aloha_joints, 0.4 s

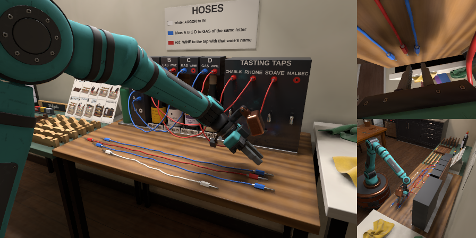R joints 14 20 99 -58 59 104, 792 -356 64, 3 -76 -65, 100 4 0, 23. Camera 99 -403 427, 86 41 -32, 42 -91 -3
[0.251, 0.348, 1.735, -1.012, 1.038, 1.823, 0.21]

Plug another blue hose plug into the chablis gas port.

[0.243, 0.391, 1.697, -0.996, 1.093, 1.869, 0.21]
